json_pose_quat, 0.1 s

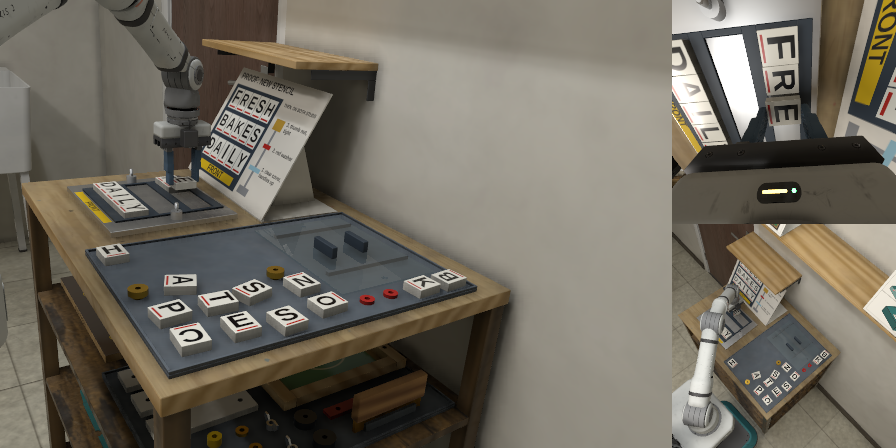R 608 409 56, 0 0 -100, 100 -3 0, 47. Base. Camera 72 -747 434, 61 71 -35, 78 -62 9
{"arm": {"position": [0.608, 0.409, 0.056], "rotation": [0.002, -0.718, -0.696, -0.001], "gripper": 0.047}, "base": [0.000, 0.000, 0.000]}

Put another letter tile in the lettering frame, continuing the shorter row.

{"arm": {"position": [0.608, 0.409, 0.051], "gripper": 0.039}}
